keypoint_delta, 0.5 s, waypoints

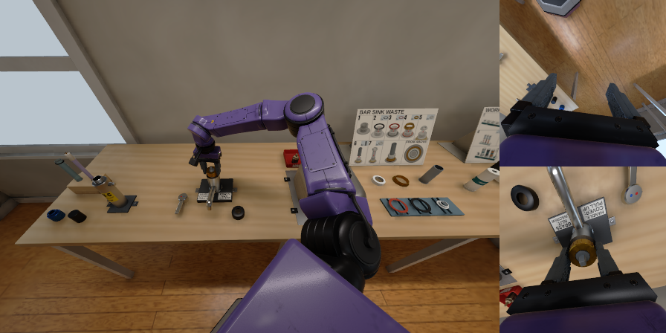R -163 524 490, 0 100 0, -99 0 13, 48. L -545 266 -36, 0 100 0, -69 0 -73, 94. Base. Head -46 45. Camera 666, 0 71 70, 100 0 0

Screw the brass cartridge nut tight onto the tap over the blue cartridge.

R500501500443500452556500549 L500500500 B500500500
